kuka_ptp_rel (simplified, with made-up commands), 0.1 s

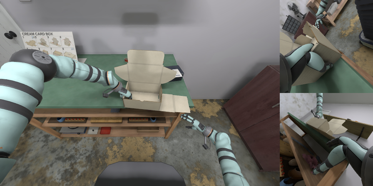R joints 5 19 16 66 139 -85 -85, 425 -294 744, 51 59 -63, 41 47 78, 81, tips 12 -10 103, 18 89 104, 3 90 106. L joints 100 35 -129 73 -15 37 71, 525 94 842, 8 7 -99, 10 99 8, 4, tips 13 -27 103, 18 -43 105, 4 -44 105. Torso joints 266. Base. Head 1 44. Camera 126 0 1390, 65 1 -76, 1 -100 0

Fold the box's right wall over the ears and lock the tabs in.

R: PTP_REL {A1 1.29, A2 0.33, A3 0.01, A4 -1.32, A5 -0.05, A6 -0.04, A7 0.03}
L: GRIP(0.0)
